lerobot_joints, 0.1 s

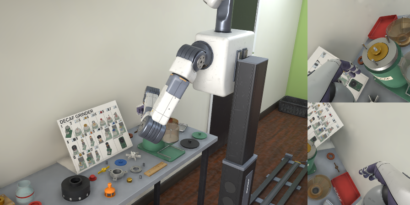R joints 5 53 2 126 62 -79 0, 451 -301 396, 0 0 -100, 87 50 0, 96, tips 15 -12 123, 21 106 124, 4 106 125, -13 107 122, -28 104 102. L joints 8 34 -43 122 17 -67 23, 409 93 229, 0 0 -100, -86 51 0, 87, tips 15 4 125, 24 -97 125, 7 -98 125, -10 -40 66, -21 -39 60. Torso joints 921. Base. Camera -642 1353 961, 58 -73 -36, -77 -63 3
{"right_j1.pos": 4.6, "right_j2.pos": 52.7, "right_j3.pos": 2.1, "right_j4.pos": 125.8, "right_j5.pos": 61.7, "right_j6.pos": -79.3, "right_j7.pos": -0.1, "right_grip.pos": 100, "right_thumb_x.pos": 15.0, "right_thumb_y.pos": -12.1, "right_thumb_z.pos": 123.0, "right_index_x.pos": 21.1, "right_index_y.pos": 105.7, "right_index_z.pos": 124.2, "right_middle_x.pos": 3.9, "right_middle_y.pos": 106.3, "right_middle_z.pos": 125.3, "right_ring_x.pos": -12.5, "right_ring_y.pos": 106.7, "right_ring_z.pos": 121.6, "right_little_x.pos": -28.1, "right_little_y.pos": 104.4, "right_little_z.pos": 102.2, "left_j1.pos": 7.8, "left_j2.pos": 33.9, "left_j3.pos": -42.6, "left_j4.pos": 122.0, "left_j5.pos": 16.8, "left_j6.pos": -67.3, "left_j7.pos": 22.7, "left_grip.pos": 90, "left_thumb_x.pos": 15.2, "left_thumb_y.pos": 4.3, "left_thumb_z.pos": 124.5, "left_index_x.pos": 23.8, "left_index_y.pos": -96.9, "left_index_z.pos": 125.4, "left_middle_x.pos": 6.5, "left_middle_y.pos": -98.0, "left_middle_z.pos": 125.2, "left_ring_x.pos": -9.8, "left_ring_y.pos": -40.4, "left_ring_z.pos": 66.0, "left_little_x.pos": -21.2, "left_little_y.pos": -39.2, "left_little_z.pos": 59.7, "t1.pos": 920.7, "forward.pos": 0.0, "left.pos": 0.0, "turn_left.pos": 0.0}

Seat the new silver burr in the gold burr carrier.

{"right_j1.pos": 4.7, "right_j2.pos": 52.7, "right_j3.pos": 2.0, "right_j4.pos": 126.0, "right_j5.pos": 61.7, "right_j6.pos": -79.4, "right_j7.pos": 0.1, "right_grip.pos": 100, "right_thumb_x.pos": 14.9, "right_thumb_y.pos": -12.0, "right_thumb_z.pos": 123.1, "right_index_x.pos": 21.1, "right_index_y.pos": 105.6, "right_index_z.pos": 124.2, "right_middle_x.pos": 3.9, "right_middle_y.pos": 106.3, "right_middle_z.pos": 125.3, "right_ring_x.pos": -12.6, "right_ring_y.pos": 106.7, "right_ring_z.pos": 121.6, "right_little_x.pos": -28.1, "right_little_y.pos": 104.4, "right_little_z.pos": 102.2, "left_j1.pos": 2.5, "left_j2.pos": 39.5, "left_j3.pos": -41.3, "left_j4.pos": 119.9, "left_j5.pos": 16.4, "left_j6.pos": -58.3, "left_j7.pos": 23.7, "left_grip.pos": 84, "left_thumb_x.pos": 15.2, "left_thumb_y.pos": 0.4, "left_thumb_z.pos": 124.4, "left_index_x.pos": 23.8, "left_index_y.pos": -93.4, "left_index_z.pos": 125.4, "left_middle_x.pos": 6.6, "left_middle_y.pos": -93.9, "left_middle_z.pos": 125.2, "left_ring_x.pos": -9.9, "left_ring_y.pos": -39.7, "left_ring_z.pos": 66.4, "left_little_x.pos": -21.6, "left_little_y.pos": -38.6, "left_little_z.pos": 59.4, "t1.pos": 920.6, "forward.pos": 0.0, "left.pos": 0.0, "turn_left.pos": 0.0}
